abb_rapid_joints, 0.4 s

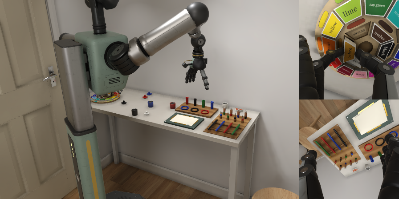R joints 125 28 -124 106 -66 25 74, 522 -155 274, 0 0 -100, 0 100 0, 126, tips 0 -75 145, 23 74 147, 0 74 147, -23 74 147. L joints 92 105 -118 101 -63 -4 53, 272 609 47, 3 -1 -100, -84 54 -3, 19, tips 0 20 144, 23 -86 142, 0 -16 147, -23 -90 139. Torso joints 765. Base. Camera -399 -1347 797, 43 82 -38, 88 -48 -6
T_ROB_R: MoveAbsJ [124.8,27.8,-123.8,105.6,-66.0,24.8,74.0], vmax, fine, tool0;
T_ROB_R: g_MoveTo 126.1;
T_ROB_R: Set_thumb [0.0,-75.3,145.1];
T_ROB_R: Set_index [23.0,73.7,146.7];
T_ROB_R: Set_middle [0.0,73.7,146.7];
T_ROB_R: Set_ring [-23.0,73.7,146.7];
T_ROB_L: MoveAbsJ [91.5,104.7,-117.7,101.4,-62.5,-4.5,52.7], vmax, fine, tool0;
T_ROB_L: g_MoveTo 18.5;
T_ROB_L: Set_thumb [0.0,19.8,144.4];
T_ROB_L: Set_index [23.0,-86.3,141.7];
T_ROB_L: Set_middle [0.0,-16.4,146.7];
T_ROB_L: Set_ring [-23.0,-89.8,139.5];
Set_torso [764.7];
Set_base [0.0,0.0,0.0];

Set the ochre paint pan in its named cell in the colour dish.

T_ROB_R: Set_index [23.0,73.6,146.8];
T_ROB_R: Set_middle [0.0,73.6,146.8];
T_ROB_R: Set_ring [-23.0,73.6,146.8];
T_ROB_L: MoveAbsJ [91.6,105.4,-118.2,101.0,-60.9,-3.1,51.6], vmax, fine, tool0;
T_ROB_L: g_MoveTo 3.6;
T_ROB_L: Set_thumb [0.0,14.3,142.8];
T_ROB_L: Set_index [23.0,-90.9,137.7];
T_ROB_L: Set_middle [0.0,-8.5,143.3];
T_ROB_L: Set_ring [-23.0,-91.9,138.5];
